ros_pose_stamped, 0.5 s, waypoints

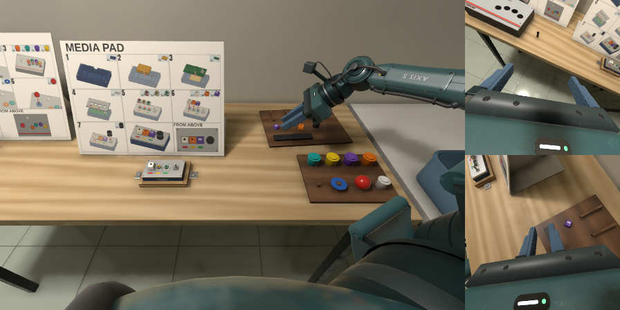R 471 -419 79, 43 51 -74, 76 -65 0, 24. L 415 377 208, 74 -19 -64, -25 -97 -1, 110. Base. Head -29 45. Camera 100 -39 457, 62 -34 -71, -48 -88 0
right_pose: {position: {x: 0.4715, y: -0.4191, z: 0.0793}, orientation: {x: -0.849, y: -0.388, z: -0.325, w: 0.151}}
right_gripper: {position: 0.0239}
left_pose: {position: {x: 0.4151, y: 0.3773, z: 0.2081}, orientation: {x: 0.898, y: -0.117, z: 0.421, w: 0.051}}
left_gripper: {position: 0.1100}
base: {forward: 0.0000, left: 0.0000, turn_left: 0.000}
head: {pan: -0.504, tilt: 0.786}

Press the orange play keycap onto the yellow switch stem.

right_pose: {position: {x: 0.4780, y: -0.5252, z: 0.0581}, orientation: {x: -0.850, y: -0.362, z: -0.351, w: 0.149}}
left_pose: {position: {x: 0.4153, y: 0.3773, z: 0.2080}, orientation: {x: 0.898, y: -0.117, z: 0.421, w: 0.051}}
base: {forward: -0.0004, left: 0.0000, turn_left: 0.000}
head: {pan: -0.501, tilt: 0.784}
